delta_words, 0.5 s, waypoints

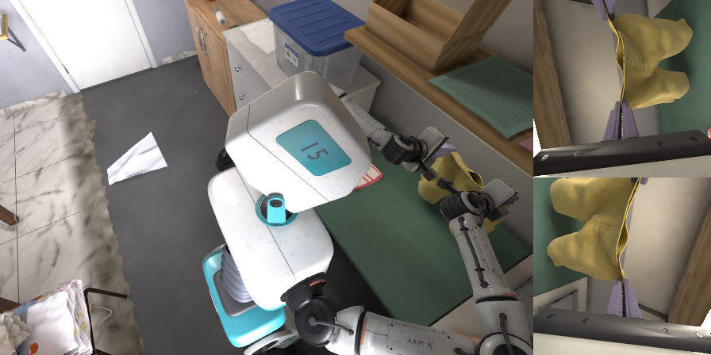R 628 696 413, 84 42 34, 37 -91 20, 4. L 533 696 589, 84 42 34, -37 91 -20, 4. Base. Camera 1452, -3 81 58, 100 4 0

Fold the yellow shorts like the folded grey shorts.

R right 42 down 10 away 22 tipaway 1 tipright 2 open 2 L right 41 down 9 away 24 tipaway 1 tipright 2 open 2 B500500500
